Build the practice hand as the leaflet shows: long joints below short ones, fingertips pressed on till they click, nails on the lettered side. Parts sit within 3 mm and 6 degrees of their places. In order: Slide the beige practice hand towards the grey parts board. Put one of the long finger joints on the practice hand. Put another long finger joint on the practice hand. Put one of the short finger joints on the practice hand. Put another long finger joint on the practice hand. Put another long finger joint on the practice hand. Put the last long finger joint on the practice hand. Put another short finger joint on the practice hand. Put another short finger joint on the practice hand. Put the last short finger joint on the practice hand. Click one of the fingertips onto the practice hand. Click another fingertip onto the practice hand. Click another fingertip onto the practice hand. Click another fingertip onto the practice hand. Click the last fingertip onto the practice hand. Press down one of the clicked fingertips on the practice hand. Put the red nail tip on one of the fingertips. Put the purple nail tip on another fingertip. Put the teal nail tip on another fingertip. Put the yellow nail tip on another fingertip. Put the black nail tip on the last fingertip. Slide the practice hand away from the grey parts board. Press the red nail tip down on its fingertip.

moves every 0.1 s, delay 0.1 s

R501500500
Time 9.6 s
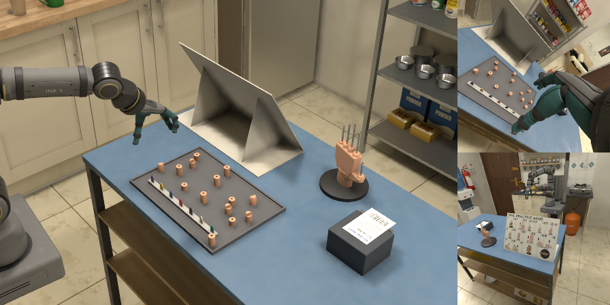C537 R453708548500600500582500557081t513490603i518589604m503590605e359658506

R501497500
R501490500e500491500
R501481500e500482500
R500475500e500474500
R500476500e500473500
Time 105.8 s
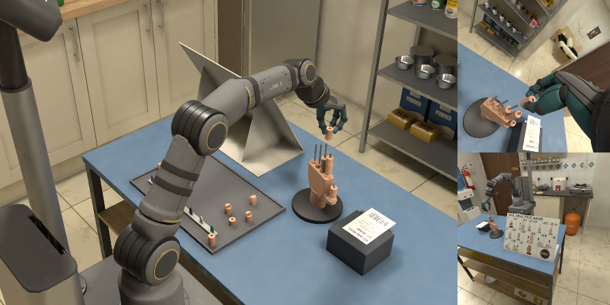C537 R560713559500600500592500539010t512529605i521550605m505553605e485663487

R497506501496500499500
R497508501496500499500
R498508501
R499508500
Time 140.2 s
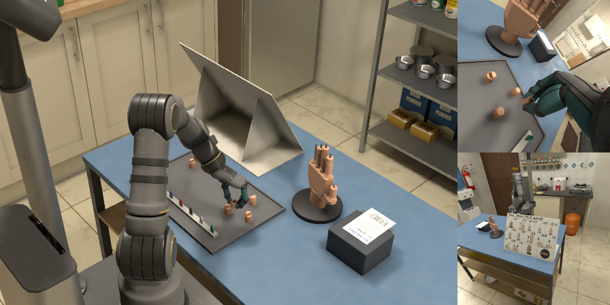C537 R502758545500600500590500457011t512526605i520548606m505550605e462662496

R541457537500476500500
R548457537500475500500
R552456536501474500500
R556457532501474500500
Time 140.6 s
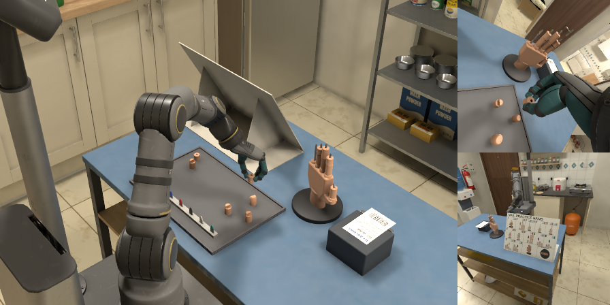C537 R515745557500600500598500481011t512526605i520548606m505550605e465661494

R558457528501473500500
R561458523500473499500
R563460519501474499500
R562464514501476499500
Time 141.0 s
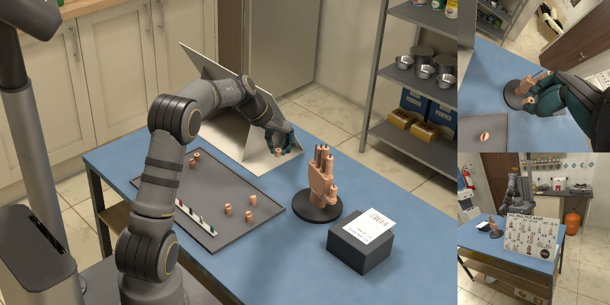C537 R533731566499600499600501510011t512526605i520548606m505550605e472662494

R558470509501478499500
R550479505501482499500
R540488502501485500500
R527498500501490500500
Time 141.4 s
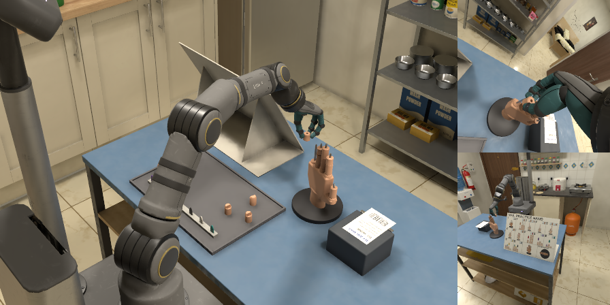C537 R550723569500600500595500532011t512526605i520548606m505550605e482666494

R516504499500494500500
hold
R503503499500498500500
hold
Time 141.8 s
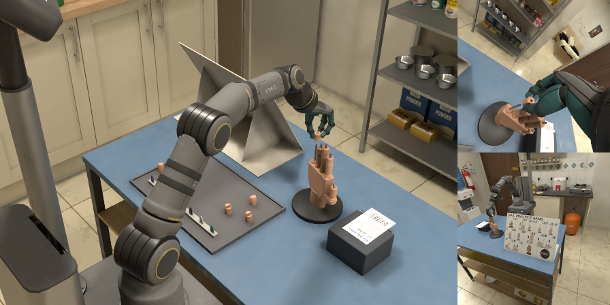C537 R555723569500600500592500539011t512526605i520548606m505550605e486668494

hold
hold
R500500500
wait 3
R500503500501500499500
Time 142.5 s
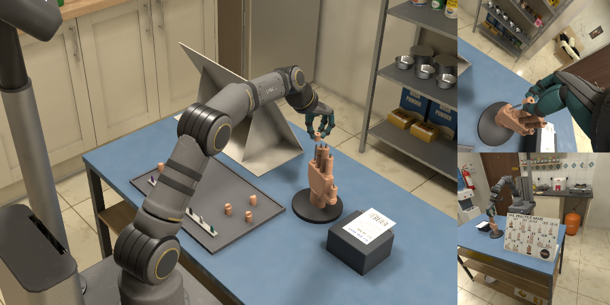C537 R555724569500600500592500539011t512526605i520548606m505550605e486668493

R499506500502500499500
R499508500
R500508499
R500507499
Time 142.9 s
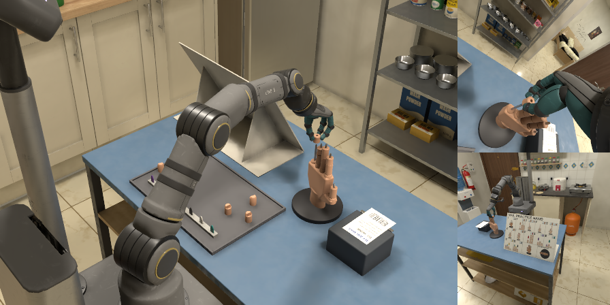C537 R555725570500600501592499539011t512526605i520548606m505550605e486667493

R501507499
R500508500
R500511500
R500517500
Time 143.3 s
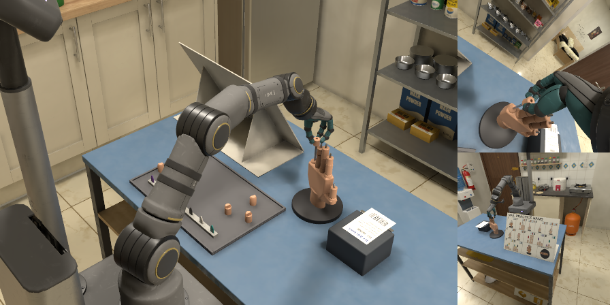C537 R555728570501600502592499539011t512526605i520548606m505550605e486668493

R500523499
R500527499
R500528499
R501522499
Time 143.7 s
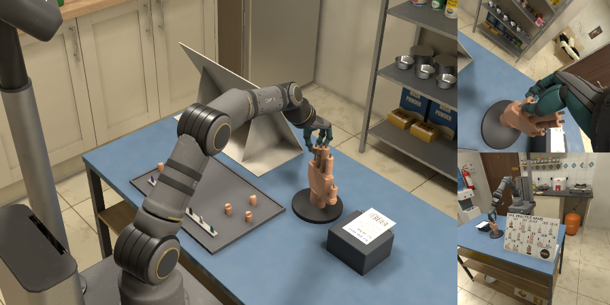C537 R555735570500600502592499539010t512526605i520548606m505550605e486669495

R501515499
R501508500
hold
R500501500
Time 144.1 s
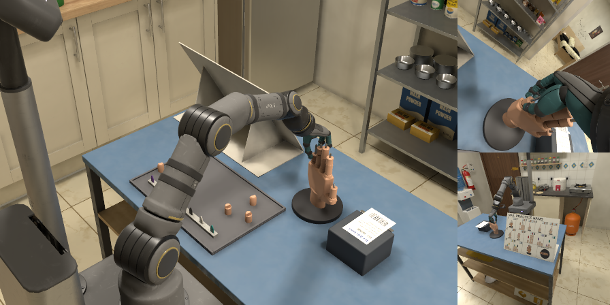C537 R555740570500600502592499539011t512526605i520548606m505550605e487670496

hold
hold
Rt501504499i500498499m500498499
Rt500499500i500499500m500499500
Ri500501500m500501500
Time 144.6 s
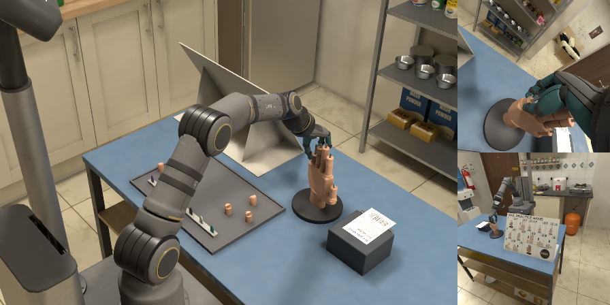C537 R555740570501600502592499539011t512526605i520548606m505551605e487670496

Rt500498500i500502500m500502500
Rt500498500i500503500m500503500
Rt500497500i500503500m500503500
Rt500493500i500511500m500507500
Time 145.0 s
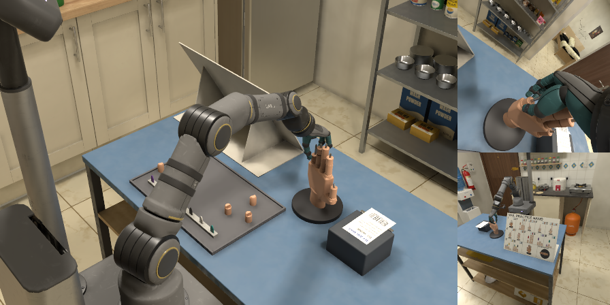C537 R555740570500600502592499539016t512523605i520550606m505553606e487670496

Rt500496500i500509500
hold
Rt501500500
hold
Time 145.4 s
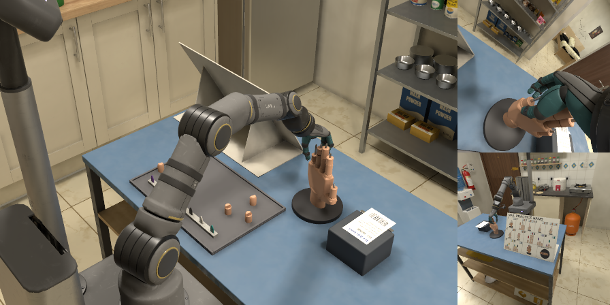C537 R555740570500600502592499539028t513519605i520560606m505559606e487670496

hold
R501497499
R501492499
R501482499
R500470499
R499460499
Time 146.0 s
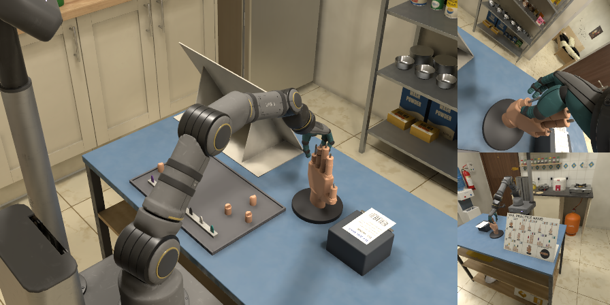C537 R555737570500600502592499539028t513519605i520560606m505559606e487670495

R496453499500499500500
R488454499500498500500
R477462500500497500500
R462474502500496500500
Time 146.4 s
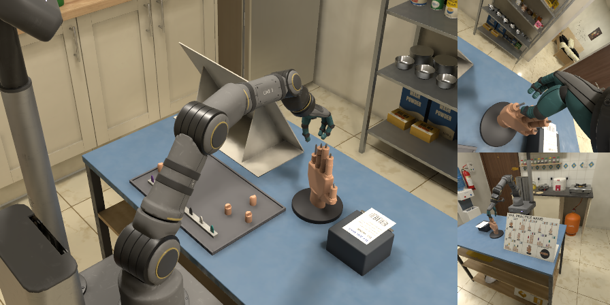C537 R553723570501600502591499540028t513519605i520560606m505559606e485667493

R448488504500496500500
R437501508500495500500
R432511512499495500500
R430517517499494501500
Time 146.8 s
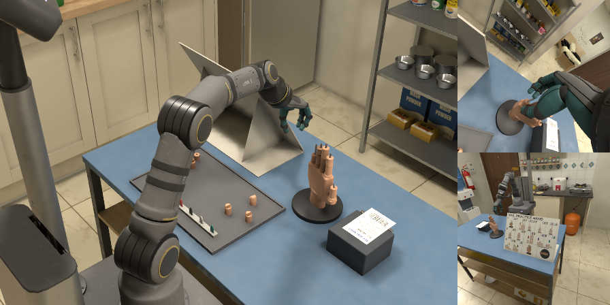C537 R537720571501600502589498545028t513519605i520560606m505559606e478661489

R431521521499494501500
R433524525499494501500
R434525528499494501500
R436526531500494500500
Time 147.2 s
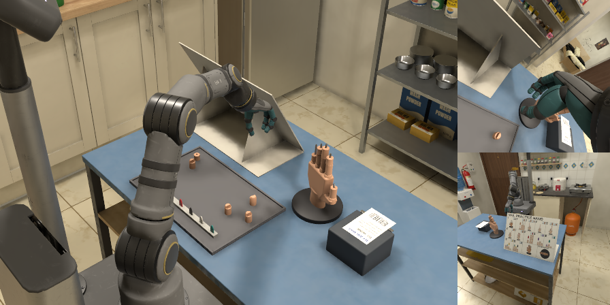C537 R515726578500600501586499550028t513519605i520560606m505559606e470659489

R438527534500495500500
R440528537500495500500e489520529
R443529541500494500500e489526533
R446531543500494501500
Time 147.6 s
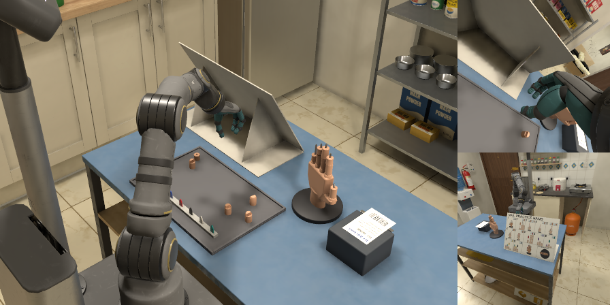C537 R495735589500600500583499555028t513519605i520560606m505559606e466663497

R449533545500494501500
R455537544500494501500
R462541541500495500500
R472542533501495500500
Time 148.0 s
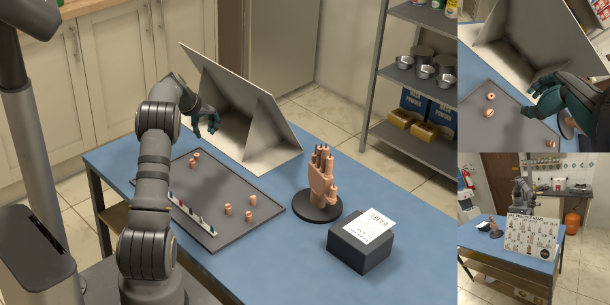C537 R479746603500600499580500560028t513519605i520560606m505559606e462674509

R481541524501496500500
R489535514501497500500
R495527507
R499517503501498500500
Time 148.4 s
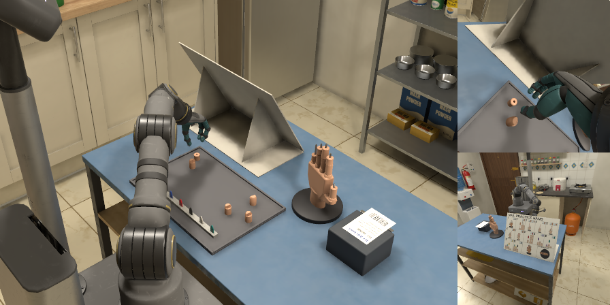C537 R473758611500600500577500564028t513519605i520560606m505559606e459687517

hold
R501503500
hold
hold
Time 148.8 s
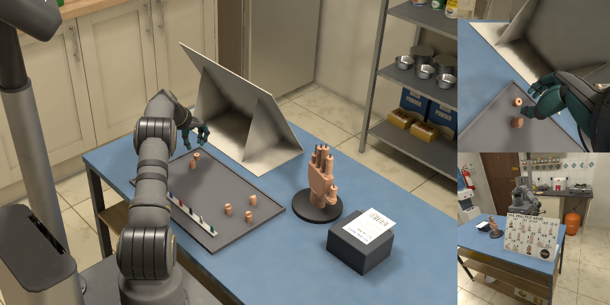C537 R473761612500600500576500565028t513519605i520560606m505559606e459690518

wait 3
R502504501
R503510503
R503518505
R503523506
